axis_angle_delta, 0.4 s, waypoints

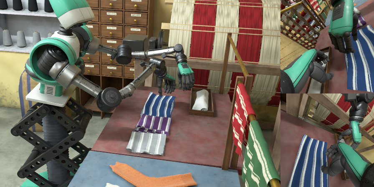R 558 93 880, 1 1 -100, 54 84 1, 40, tips 15 19 124, 21 74 125, 4 74 125, -12 75 122, -27 77 110. L 668 161 889, 4 -10 -99, -32 94 -10, 40, tips 15 -19 124, 21 -74 125, 4 -74 125, -12 -75 122, -28 -77 109. Base. Camera 478 -1451 1513, -3 92 -39, 100 4 3

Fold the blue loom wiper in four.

right position: -5.0 10.4 -2.7; rotation: -0.08 0.04 1.00 20.5; gripper: 4.0; thumb: 0.0 0.0 0.0; index: 0.0 0.0 0.0; middle: 0.0 0.0 0.0; ring: 0.0 0.0 0.0; little: 0.0 0.0 0.0
left position: -4.9 3.6 -3.6; rotation: -0.02 0.02 -1.00 22.2; gripper: 4.0; thumb: 0.0 0.0 0.0; index: 0.0 0.0 0.0; middle: 0.0 0.0 0.0; ring: 0.0 0.0 0.0; little: 0.0 0.0 0.0
base: 0.0 0.0 0.0
